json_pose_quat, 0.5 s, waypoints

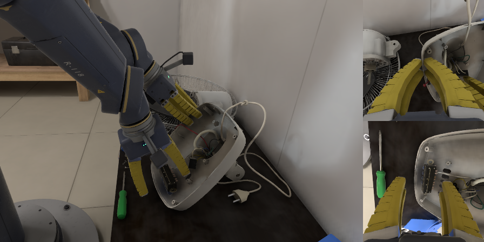R 464 -36 51, 33 9 -94, 91 23 34, 81. L 546 93 146, 71 6 -70, 6 -100 -2, 0. Camera 449 -473 432, 10 88 -46, 99 -9 5
{"right": {"position": [0.464, -0.036, 0.051], "rotation": [0.104, 0.603, 0.779, 0.137], "gripper": 0.081}, "left": {"position": [0.546, 0.093, 0.146], "rotation": [0.022, -0.923, -0.021, -0.384], "gripper": 0.000}}

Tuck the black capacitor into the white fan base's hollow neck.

{"right": {"position": [0.486, -0.030, 0.068]}, "left": {"position": [0.546, 0.093, 0.145], "rotation": [0.022, -0.924, -0.017, -0.382]}}
